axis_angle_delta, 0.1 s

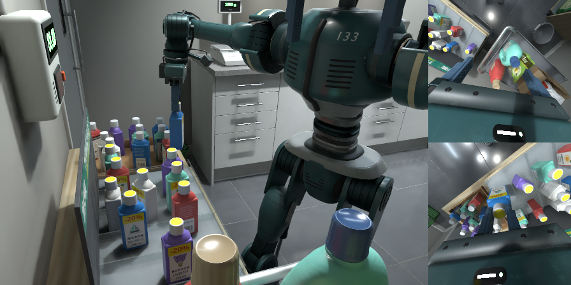R 320 -309 236, 3 -4 -100, 68 73 0, 26. L 438 199 479, 0 0 -100, 0 100 0, 110. Base. Camera 834 409 529, -61 -67 -42, -74 67 1

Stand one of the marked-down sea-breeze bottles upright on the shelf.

right position: -0.2 0.1 -3.9; rotation: 0.00 0.00 1.00 17.1; gripper: 1.7
left position: 0.0 0.0 0.0
